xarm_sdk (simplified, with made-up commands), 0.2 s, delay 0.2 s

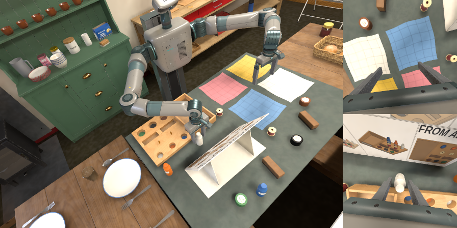R 677 -213 57, 0 0 -100, 10 -99 0, 57. L 612 318 163, 0 0 -100, 0 -100 0, 128. Base. Camera 1206 -486 985, -64 19 -75, 48 86 -19
right.set_servo_cartesian([677.2, -212.5, 57.0, -179.9, 0.1, 5.9])
right.set_gripper_position(378)
left.set_servo_cartesian([611.7, 317.5, 163.1, 179.9, 0.1, 0.1])
left.set_gripper_position(850)
base.move(0.0, 0.0, 0.0)

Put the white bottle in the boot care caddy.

right.set_servo_cartesian([677.5, -212.9, 57.0, -179.8, 0.1, 5.8])
right.set_gripper_position(338)
left.set_servo_cartesian([611.7, 317.4, 163.2, 180.0, 0.1, 0.1])
